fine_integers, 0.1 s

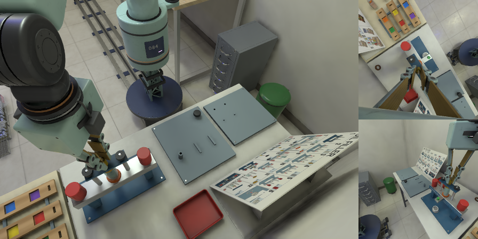R 840 -479 260, 0 0 -100, -76 65 0, 17. Base. Camera 1126 -412 764, -48 28 -83, 51 86 0
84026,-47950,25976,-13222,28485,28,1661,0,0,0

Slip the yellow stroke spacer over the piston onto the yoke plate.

84031,-47953,25591,-13219,28477,8,1006,-1,1,0
